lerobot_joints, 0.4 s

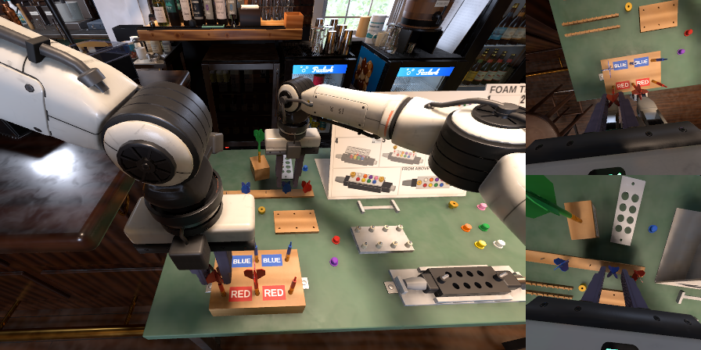R joints 90 5 -100 49 -83 83 -140, 590 -60 905, 0 0 -100, 6 -100 0, 36. L joints 134 23 -118 130 120 -61 92, 287 78 1003, 0 0 -100, 5 -100 0, 23. Torso joints 378. Base. Camera 152 2 1351, 72 1 -69, 2 -100 0
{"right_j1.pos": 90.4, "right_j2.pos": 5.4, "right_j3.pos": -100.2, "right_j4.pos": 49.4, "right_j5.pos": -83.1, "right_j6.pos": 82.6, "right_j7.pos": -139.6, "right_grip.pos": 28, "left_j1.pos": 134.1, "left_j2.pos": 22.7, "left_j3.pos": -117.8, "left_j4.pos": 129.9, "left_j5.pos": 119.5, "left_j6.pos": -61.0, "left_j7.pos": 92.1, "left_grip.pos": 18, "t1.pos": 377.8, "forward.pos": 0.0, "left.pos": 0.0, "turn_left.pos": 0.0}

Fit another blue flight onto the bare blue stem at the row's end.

{"right_j1.pos": 88.6, "right_j2.pos": 5.1, "right_j3.pos": -100.8, "right_j4.pos": 48.9, "right_j5.pos": -83.9, "right_j6.pos": 80.9, "right_j7.pos": -139.8, "right_grip.pos": 28, "left_j1.pos": 133.4, "left_j2.pos": 22.3, "left_j3.pos": -118.4, "left_j4.pos": 130.1, "left_j5.pos": 118.4, "left_j6.pos": -60.2, "left_j7.pos": 92.7, "left_grip.pos": 0, "t1.pos": 377.8, "forward.pos": 0.0, "left.pos": 0.0, "turn_left.pos": 0.0}
